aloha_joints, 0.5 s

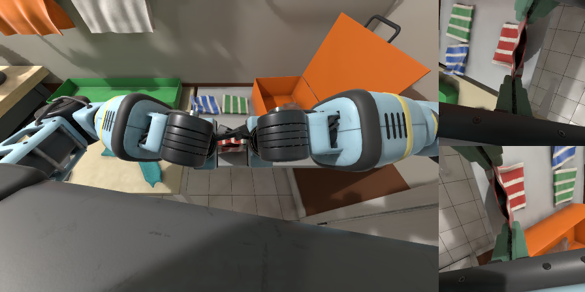R joints 113 25 -91 130 55 -89 4, 430 -33 938, 49 14 -86, 85 16 51, 3. L joints 97 27 -78 136 47 -106 15, 410 63 936, 52 -9 -85, -85 -16 -50, 3. Torso joints 407. Base. Head 9 57. Camera 182 11 1299, 53 9 -84, 16 -99 0
[1.699, 0.467, -1.364, 2.377, 0.824, -1.846, 0.269, 0.03, 1.974, 0.441, -1.592, 2.264, 0.967, -1.557, 0.061, 0.03, 0.407, 0.000, 0.000, 0.000, 0.160, 0.999]

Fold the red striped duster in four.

[1.954, 0.489, -1.308, 2.298, 1.270, -1.749, 0.312, 0.04, 2.079, 0.431, -1.430, 2.162, 1.343, -1.616, -0.047, 0.02, 0.408, 0.000, 0.000, 0.000, 0.160, 0.998]
